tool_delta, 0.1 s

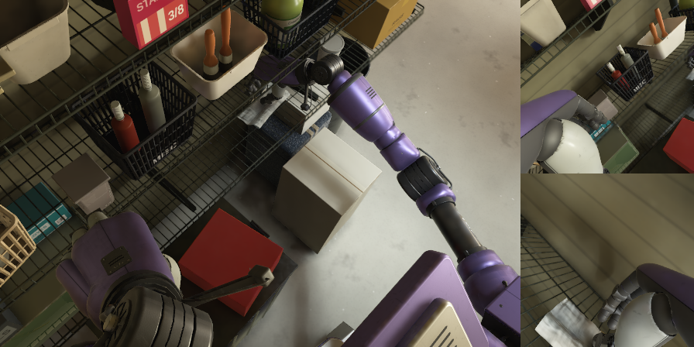R 89 1333 1028, -22 97 11, -87 -24 43, 25, tips 26 56 218, 37 107 220, 7 107 219, -22 108 213, -48 111 191. L -138 756 188, 0 100 0, 61 0 -80, 168, tips 26 19 216, 37 -182 218, 7 -183 219, -22 -184 213, -49 -181 180. Camera 1994, 6 88 46, 100 -7 0

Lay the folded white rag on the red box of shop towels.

R499502500496501500499t500500500i500500501m500500500r500500500l500500500 L500500500
